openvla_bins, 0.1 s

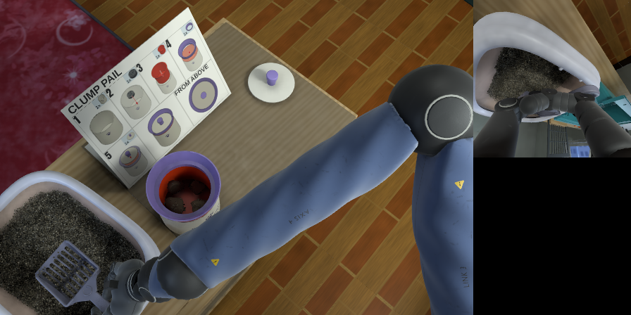R -280 299 952, -57 34 75, -4 90 -44, 0, tips 0 -2 164, 15 -26 119, -15 32 178. Base. Camera 1173, 0 -40 -92

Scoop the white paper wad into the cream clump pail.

128 128 128 128 128 128 0 128 128 128 128 128 128 128 128 128 128 128 128
